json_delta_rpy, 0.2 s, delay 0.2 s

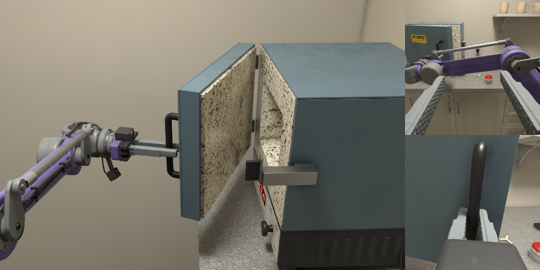R 541 -471 1183, -25 -97 0, -97 25 0, 16. L 345 55 1318, -1 -100 -7, -100 0 9, 80. Camera -315 -499 1647, 89 -4 -45, -4 -100 0

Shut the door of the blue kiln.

{"right": {"position": {"x": -18.8, "y": -34.0, "z": 0.0}, "rotation": {"roll": -0.1, "pitch": 0.0, "yaw": 3.3}, "grip": 0.16}, "left": {"position": {"x": 0.1, "y": 0.1, "z": 0.0}}}
